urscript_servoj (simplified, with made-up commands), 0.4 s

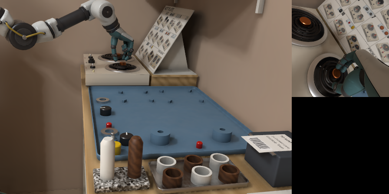R joints 43 -3 72 3 -78 -8, 651 -190 110, 0 1 -100, 99 16 0, 34, tips 15 22 125, 24 71 126, 6 71 125, -10 40 66, -21 39 60. Torso joints 423. Base. Camera 31 -1315 369, 53 78 -32, 84 -54 6
servoj([0.7445, -0.0490, 1.2641, 0.0533, -1.3584, -0.1316])
rq_move(166)
set_thumb([0.015, 0.022, 0.125])
set_index([0.024, 0.071, 0.126])
set_middle([0.006, 0.071, 0.125])
set_ring([-0.010, 0.040, 0.066])
set_little([-0.021, 0.039, 0.060])
set_torso([0.423])
set_base([0.000, 0.000, 0.0000])

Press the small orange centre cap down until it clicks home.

servoj([0.7045, -0.0463, 1.3046, 0.0547, -1.3621, -0.1349])
set_thumb([0.014, 0.023, 0.125])
set_little([-0.021, 0.039, 0.059])
set_base([0.000, 0.000, -0.0001])
